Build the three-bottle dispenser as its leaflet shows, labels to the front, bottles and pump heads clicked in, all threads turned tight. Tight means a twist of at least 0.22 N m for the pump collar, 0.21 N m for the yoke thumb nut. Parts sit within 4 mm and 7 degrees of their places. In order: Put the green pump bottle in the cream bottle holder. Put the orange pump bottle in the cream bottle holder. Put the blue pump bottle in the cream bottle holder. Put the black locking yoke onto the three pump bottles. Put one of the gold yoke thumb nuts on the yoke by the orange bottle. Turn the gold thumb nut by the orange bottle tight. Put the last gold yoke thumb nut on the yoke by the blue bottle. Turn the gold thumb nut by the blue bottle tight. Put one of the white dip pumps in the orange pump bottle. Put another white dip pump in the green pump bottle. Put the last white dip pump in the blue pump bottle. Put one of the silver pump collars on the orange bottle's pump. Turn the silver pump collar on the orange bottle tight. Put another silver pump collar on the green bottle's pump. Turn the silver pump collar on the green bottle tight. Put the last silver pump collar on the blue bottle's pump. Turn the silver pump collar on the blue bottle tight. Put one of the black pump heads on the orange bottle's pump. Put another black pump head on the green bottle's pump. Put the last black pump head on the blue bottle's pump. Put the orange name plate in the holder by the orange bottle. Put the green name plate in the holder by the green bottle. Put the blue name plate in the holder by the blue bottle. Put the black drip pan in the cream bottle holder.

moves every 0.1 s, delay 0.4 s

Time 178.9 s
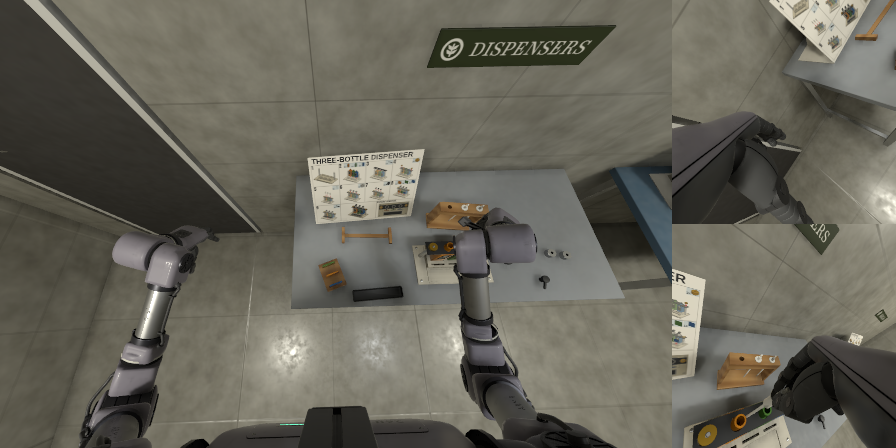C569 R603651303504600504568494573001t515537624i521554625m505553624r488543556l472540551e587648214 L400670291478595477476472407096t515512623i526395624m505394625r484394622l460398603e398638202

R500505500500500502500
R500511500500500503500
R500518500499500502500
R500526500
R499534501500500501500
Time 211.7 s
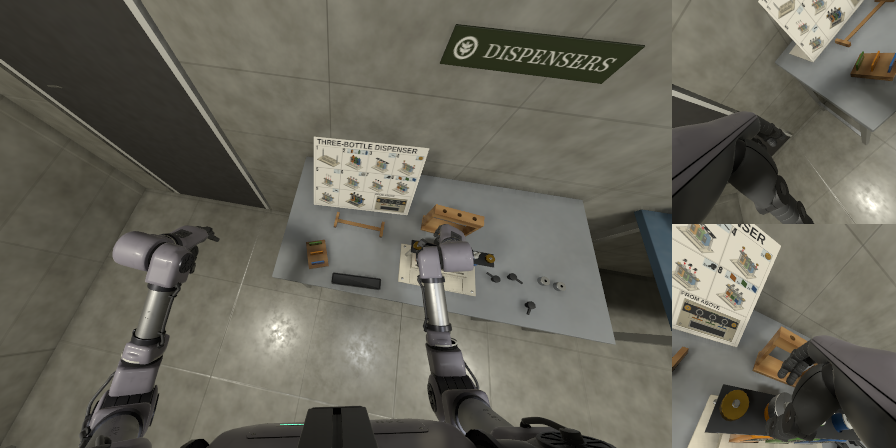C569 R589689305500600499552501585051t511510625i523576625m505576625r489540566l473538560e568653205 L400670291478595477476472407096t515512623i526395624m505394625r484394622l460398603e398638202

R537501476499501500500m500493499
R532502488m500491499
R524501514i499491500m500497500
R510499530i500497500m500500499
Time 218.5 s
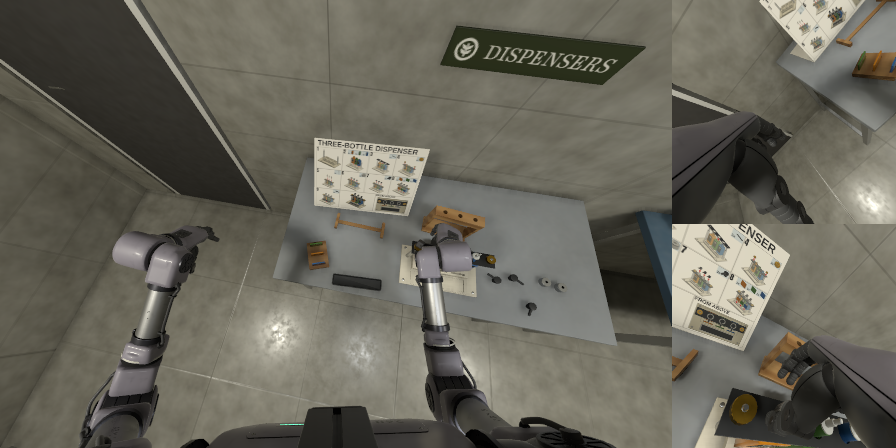C569 R587690306500600500544500590044t515517624i523576626m505576625r489540566l473538560e567653204 L400669291478595477476472407096t515512623i526395624m505394625r484394622l460398603e398638202

R499500499i499490500m500490500
Ri499494500
Rt500505500i500497499m500498499
Rt501520496i499490497m500492496r500500498l500500498
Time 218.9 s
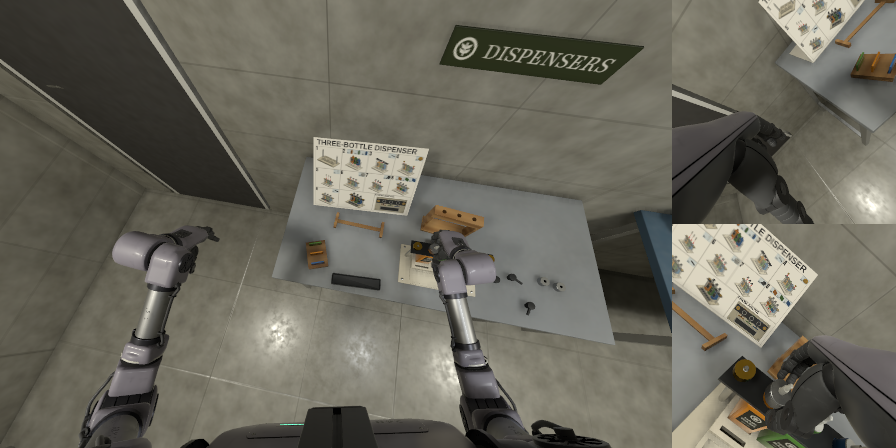C569 R590690300501600500512500599040t516517624i523572626m505573625r489540566l473538560e583649195 L400670291479595477476472407096t515512623i526395624m505394625r484394622l460398603e398638202

Rt503536488i499482493m500484492r500500497
Rt504542481i498476490m500479489r500500497l500500497
Rt504539482r500500497
Rt504540481i498473490m500476489r500500497l500500498
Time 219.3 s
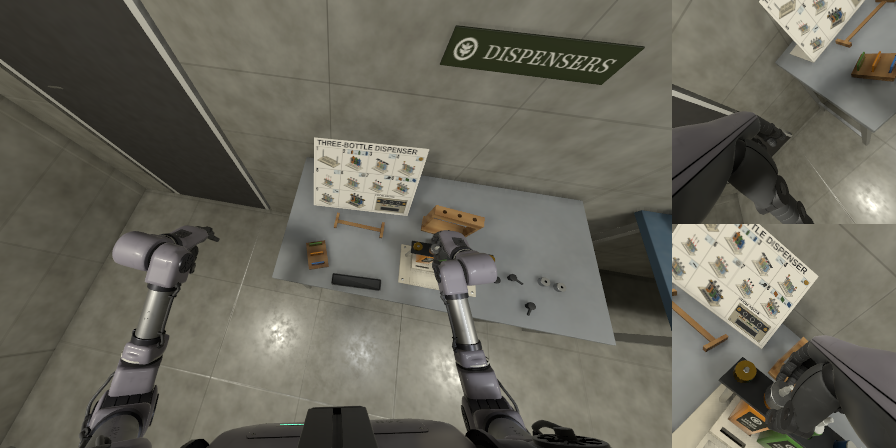C569 R590690300500600500512500599033t516520624i522568626m505568626r489540566l473538560e584649195 L400670291478595477476472407096t515512623i526395624m505394625r484394622l460398603e398638202

Rl500500498
Rr500501497l500500498
Rl500500498
hold
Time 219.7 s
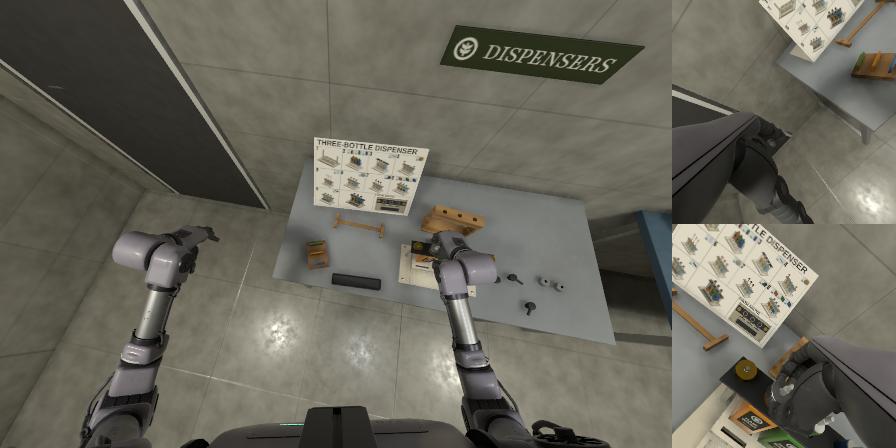C569 R590690300500600500512500599025t516527623i522567625m505566624r489540562l473538557e584649195 L400670291478595477476472407096t515512623i526395624m505394625r484394622l460398603e398638202

R500500498500501500500m500477489r500501498l500501498
R500500499500507500500
R500500499500513500500
R500500499499516500500t505539482i498474490r500501499l500501498
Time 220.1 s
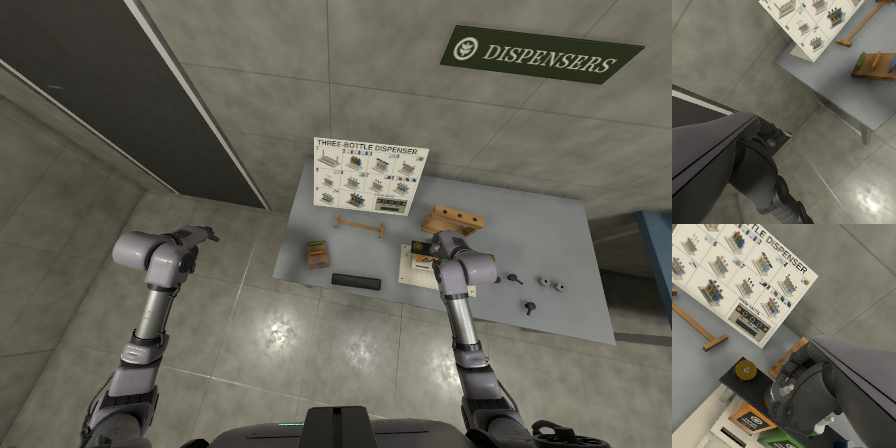C569 R590690300500600500512500599024t516527623i522566625m505566625r488541558l473538554e584649195 L400670291478595477476472407096t515512623i526395624m505394625r484394622l460398603e398638202

R501500499499517500500
R501500498500516500500
R502500498500516499500t510538483i498477491m500477489l500501499
R502500498499513499500
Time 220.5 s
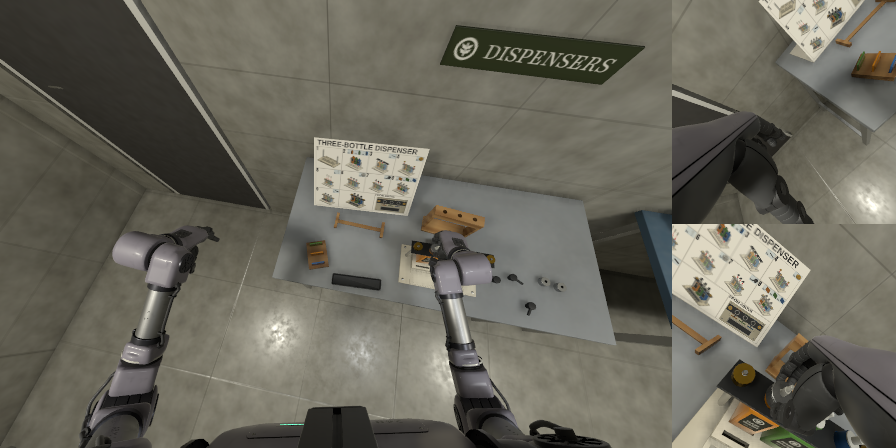C569 R589690300500600501524499597024t513527623i522566625m505566625r488542557l473539553e581650195 L400670291478595477476472407096t515512623i526395624m505394625r484394622l460398603e398638202

R502500498499509499500t513537483i498478491m500477489
R503500497499507500500t515537483
R501500499500500500500t515537484
Rm500478489
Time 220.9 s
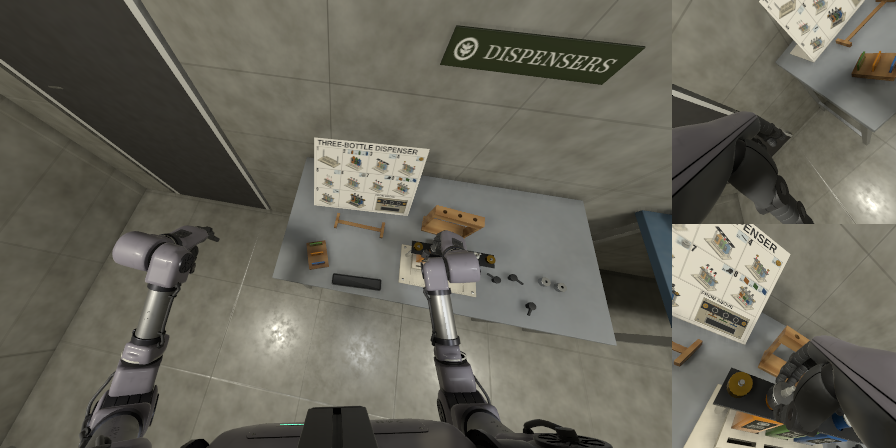C569 R589690301500600501545499589024t509527623i522565625m505567625r488543556l472540551e572652197 L400670291478595477476472407096t515512623i526395624m505394625r484394622l460398603e398638202

Rt515538484i498479492
hold
hold
Rt514537484i498479492m500479490
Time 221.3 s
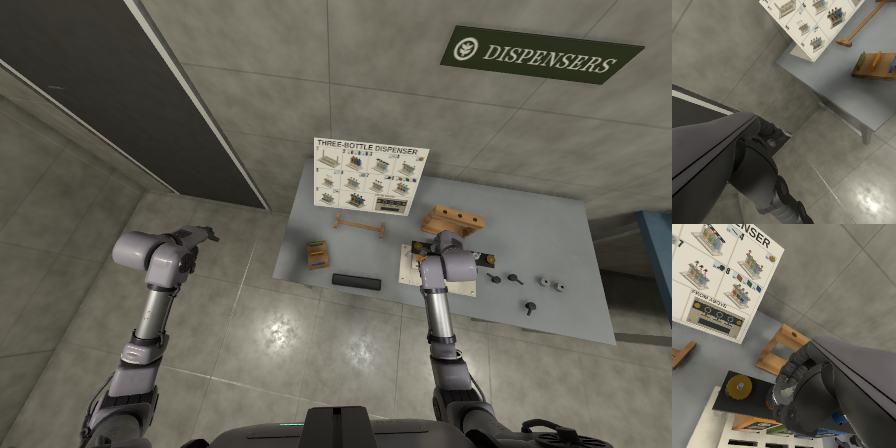C569 R589690301500600501548499588024t509526623i522564625m505566625r488543556l472540550e570652198 L400670291478595477476472407096t515512623i526395624m505394625r484394622l460398603e398638202

Rt507519495i499490497m500490496
Rt499500500i500501500m500499500
Rt499500500m500501500
Rt500499500i500501500
Rm500500499
Rt501499500i500501500m500501500
Rt501495500i500504500m500504500r500500501l500500501
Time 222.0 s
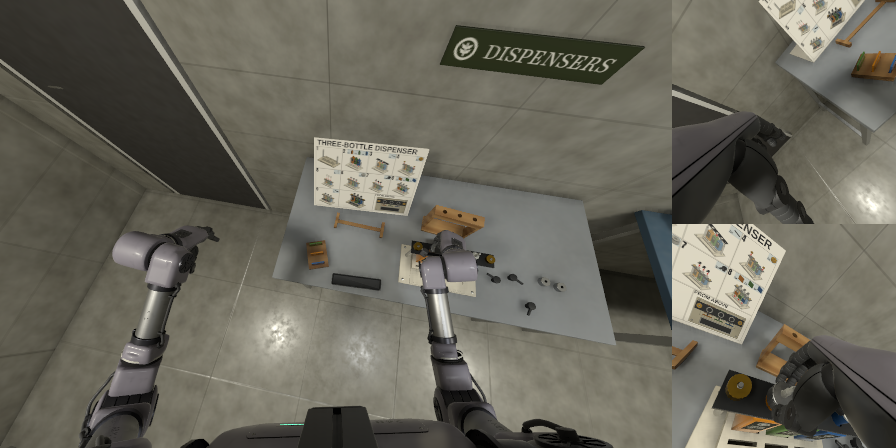C569 R589690301500600501547499588026t510525623i522565625m505567625r488543556l472540550e571652198 L400670291478595477476472407096t515512623i526395624m505394625r484394622l460398603e398638202

Rt503493500i501509499m500509499r500498505l500499504
Rt503495500i501509499m500507499r500497506l501498506
Rt503498501i500505500m500503500r500498507l501498506
Ri500500501r500499505l500498505
Rt501499501i500500501m500501501
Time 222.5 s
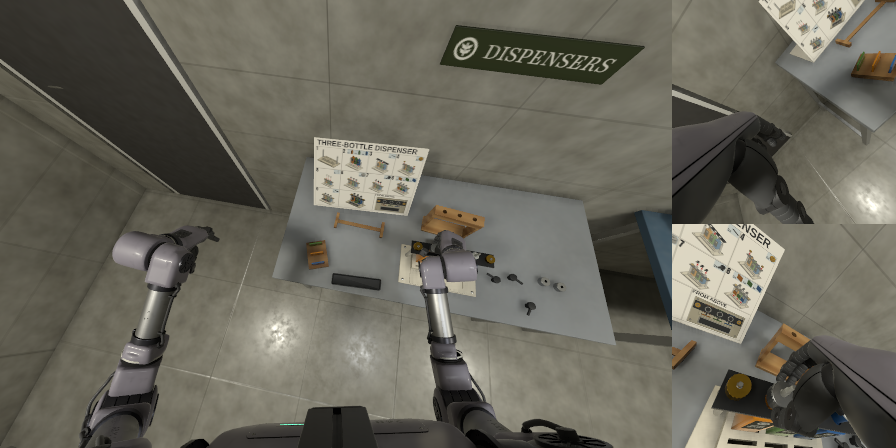C569 R589690301500600501548499588032t511522624i522569626m505570625r488543556l472540550e570652198 L400670291478595477476472407096t515512623i526395624m505394625r484394622l460398603e398638202

R500493500t501498500i500502500m500502500r500500502l500500502
R500483500
R511477497500502500500
R527476491500506500500m500501500
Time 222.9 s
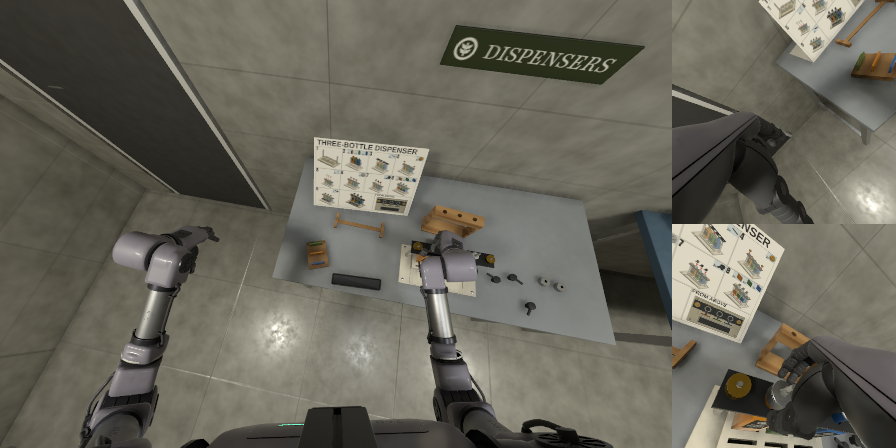C569 R589690300500600501548499588044t514517624i523577625m505576625r489540564l473538557e570652198 L400670291478595477476472407096t515512623i526395624m505394625r484394622l460398603e398638202

R543479485500509500500
R550483482499510500500
R554488481499511500500
R554492481500512500500
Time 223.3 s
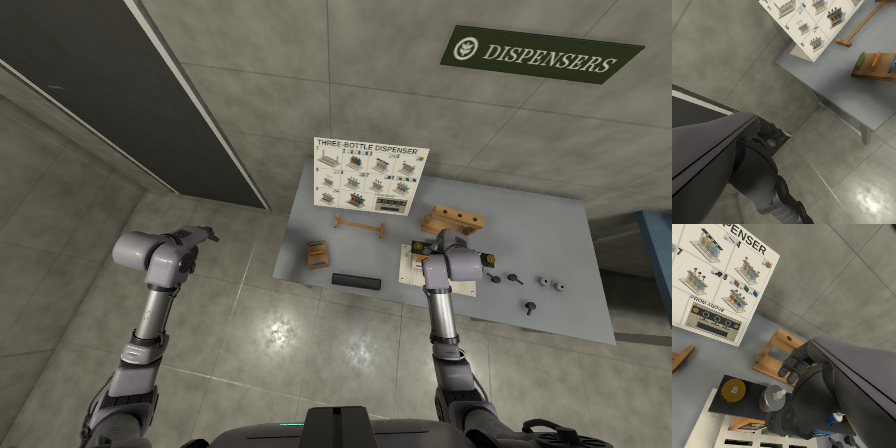C569 R591684300500600501549499587048t515516624i523578625m505578625r489540566l473538559e573652198 L400670291478595477476472407096t515512623i526395624m505394625r484394622l460398603e398638202

R556498480500512500500
R557503481500512499500
R554508482500511500500
R553513482500511500500
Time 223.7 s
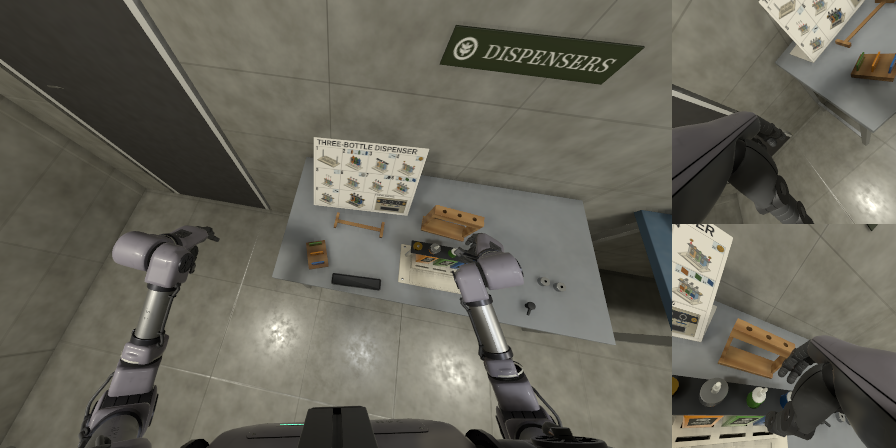C569 R611677293500600500561500579048t515516624i523578625m505578625r489540566l473538559e603640192 L400670291479595477476472407096t515512623i526395624m505394625r484394622l460398603e398637202

R553518482500511500500
R551524483500511500500
R542531485500510500500
R530540489500507499500
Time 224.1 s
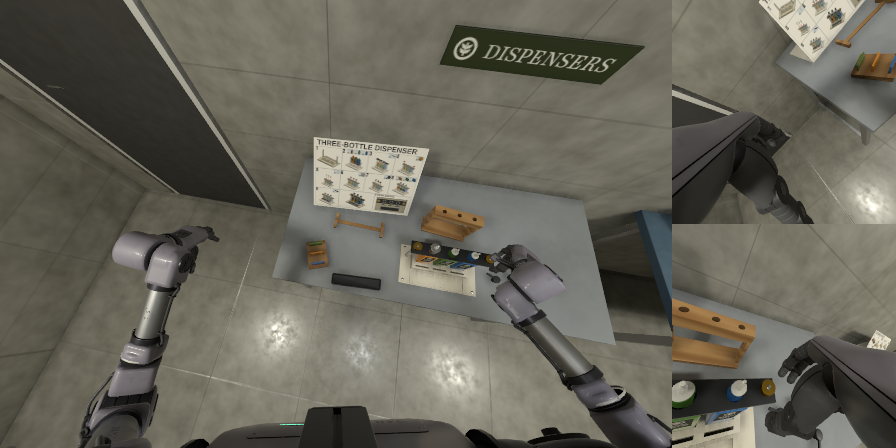C569 R634678285500600500574500567048t515516624i523578625m505578625r489540566l473538559e633608189 L400670291479595477476472407096t515512623i526395624m505394625r484394622l460398603e398638202

R514540494500504499500
R504533498
R500518501
R499508501
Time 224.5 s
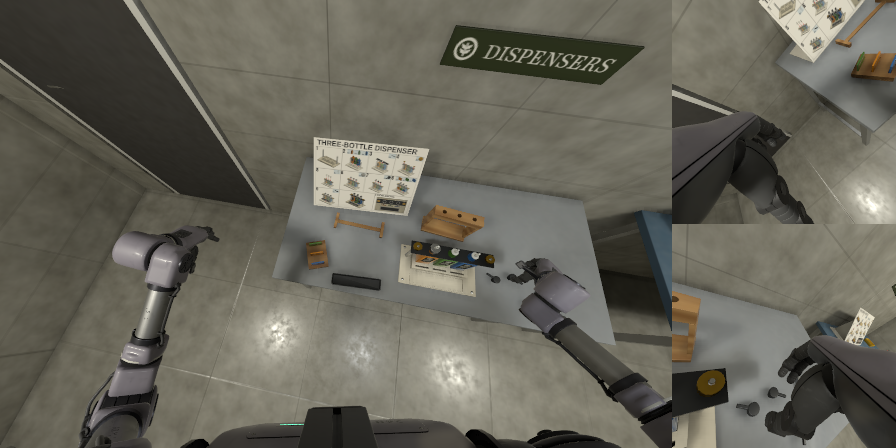C569 R656688277500600500584500555048t515516624i523579625m505578625r489540566l473538559e636602190 L400670291479595477476472407096t515512623i526395624m505394625r484394622l460398603e398638202

hold
hold
hold
B503496500
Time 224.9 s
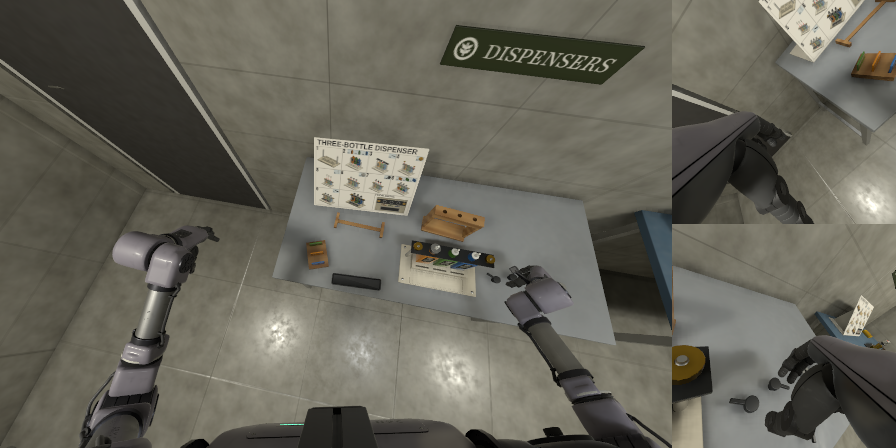C569 R660701276500600500585500552048t515516624i523579625m505578625r489540566l473538559e624620188 L400670291478595477476472407096t515512623i526395624m505394625r484394622l460398603e398638202

B510485500
B519471500
B525463500
B524464501
B518473501
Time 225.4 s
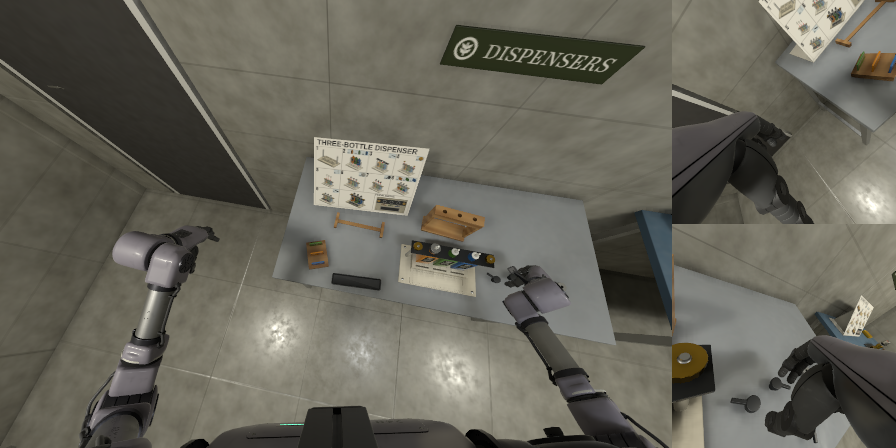C569 R660702276500600500585500552048t515516624i523579625m505578625r489540566l473538559e624621188 L400670291478595477476472407096t515512623i526395624m505394625r484394622l460398603e398638202

B508487500
hold
hold
hold
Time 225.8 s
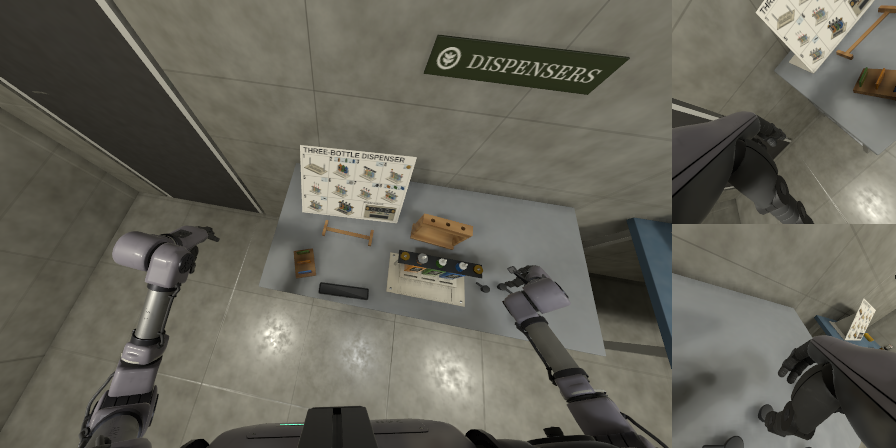C569 R660701276501600500585499552048t515516624i523579625m505578625r489540566l473538559e624621188 L400670291479595477476473407096t515512623i526395624m505394625r484394622l460398603e398638202

hold
hold
R510505496500502500500
R523511492500504500500
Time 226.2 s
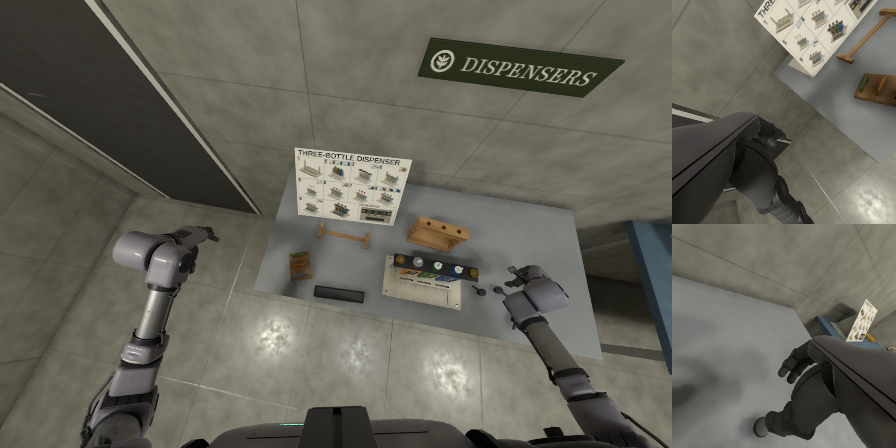C569 R660702276500600500585500552048t515516624i523579625m505578625r489540566l473538559e624621188 L400670291478595477476472407096t515512623i526395624m505394625r484394622l460398603e398638202

R537518487500507500500
R544522484500509500500
R548524482500510500500
R546522483500509500500
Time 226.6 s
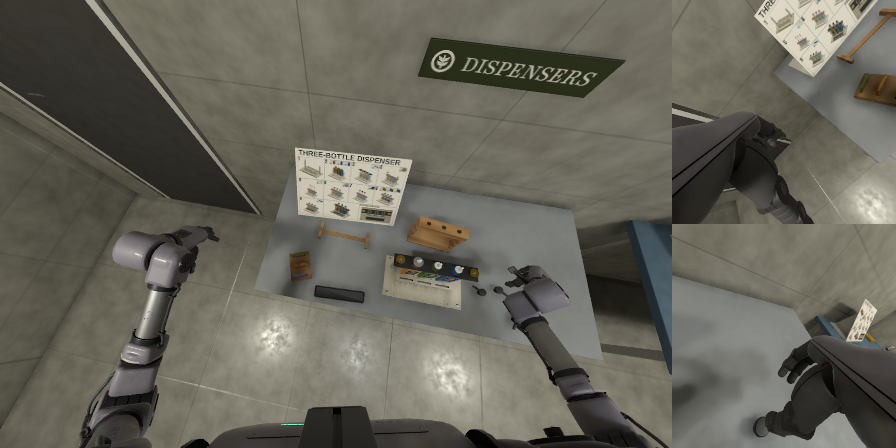C569 R661702275500600500586500551048t515516624i523579625m505578625r489540566l473538559e624621188 L400670291478595477476472407096t515512623i526395624m505394625r484394622l460398603e398638202

R535517487500507500500
R524512491500505499500
R513507495
hold
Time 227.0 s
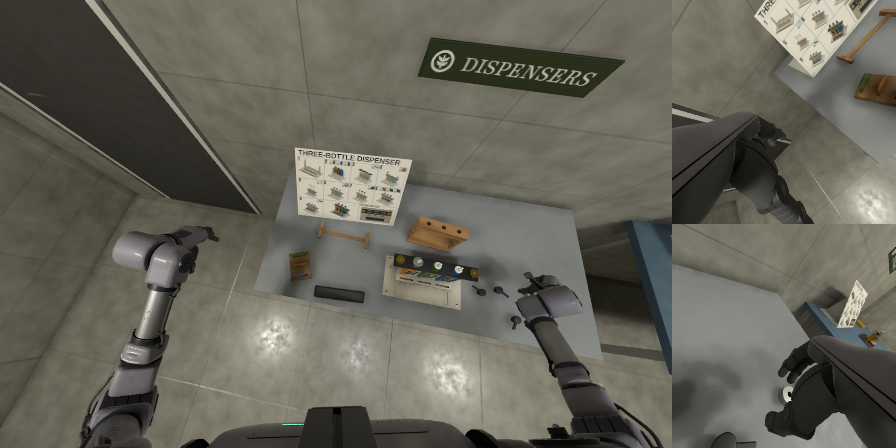C569 R679711269500600500591500540048t515516624i523579625m505578625r489540566l473538559e622625195 L400670291478595477476472407096t515512623i526395624m505394625r484394622l460398603e398638202

hold
hold
R500508500
R500517500
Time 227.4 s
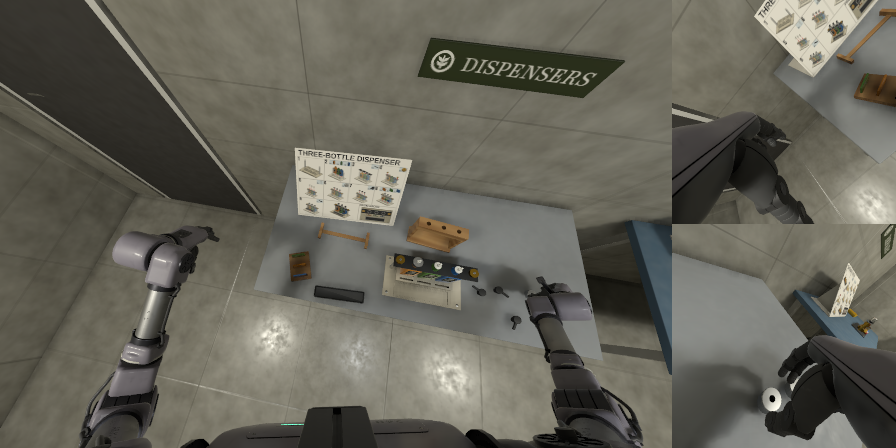C569 R690717265500600500594500534048t515516624i523579625m505578625r489540566l473538559e620628203 L400670291478595477476472407096t515512623i526395624m505394625r484394622l460398603e398638202

R499520501
R500517501t500502500i500498500m500498500
R500510500t500505500i500495500m500495500
Rt500509500i499492500m500492500
